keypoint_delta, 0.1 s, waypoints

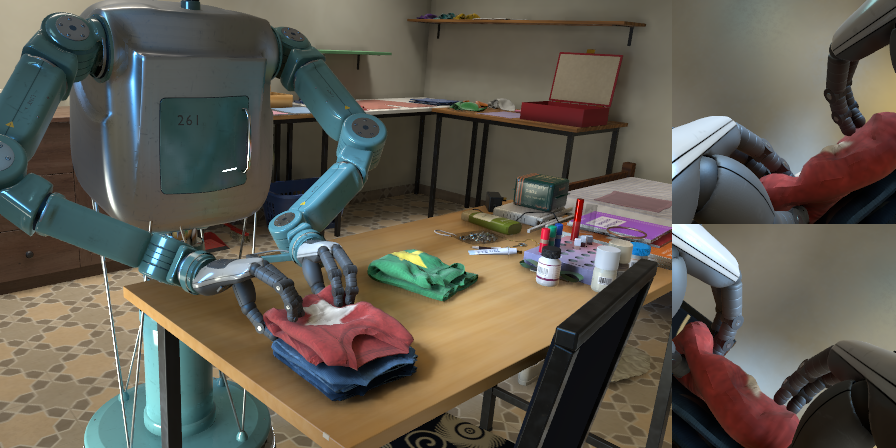R -58 384 819, 65 65 -38, 51 -75 -42, 49, tips 15 15 125, 21 78 126, 4 80 125. L 17 383 880, 30 65 -70, -35 76 55, 19, tips 16 -35 122, 21 -66 124, 4 -70 124. Base. Camera 440, 1 28 96, 100 -4 0

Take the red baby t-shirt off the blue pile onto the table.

R501498500502495497494508504t500507499i500494500m500497500 L500500499492519515508485489t499516502i500492501m500495501 B500500500
